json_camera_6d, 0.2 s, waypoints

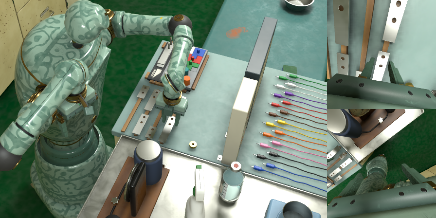R -258 40 1405, -3 65 76, -68 54 -49, 110. L 27 45 1733, -3 66 75, 94 27 -20, 39. Base. Camera 1359, 2 -66 -75
{"right": {"position": [-0.258, 0.040, 1.405], "rotation": [0.735, 0.526, -0.429, -0.678, 0.544, -0.494], "gripper": 0.110}, "left": {"position": [0.027, 0.045, 1.733], "rotation": [0.339, -0.703, 0.625, 0.940, 0.274, -0.202], "gripper": 0.039}, "base": [0.000, 0.000, 0.000]}

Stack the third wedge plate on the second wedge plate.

{"right": {"position": [-0.258, 0.040, 1.405], "rotation": [0.735, 0.526, -0.429, -0.678, 0.544, -0.494], "gripper": 0.110}, "left": {"position": [0.028, 0.046, 1.735], "rotation": [0.339, -0.703, 0.625, 0.940, 0.273, -0.202], "gripper": 0.039}, "base": [0.000, 0.000, 0.000]}
